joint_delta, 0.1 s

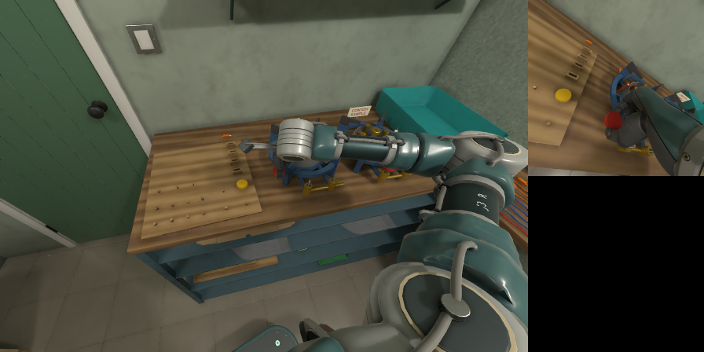R joints 71 74 -75 128 47 -84 82, 476 -280 136, 0 0 -100, 89 -45 0, 18, tips 16 24 124, 14 69 125, 6 45 63, -10 42 56, -22 42 51. Torso joints 722. Base. Head -28 48. Camera 122 -42 582, 59 -31 -75, -47 -88 0

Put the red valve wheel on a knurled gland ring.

R478626510520536603419485t502532488i506468487m500500500r500500500l500500500 B500500500
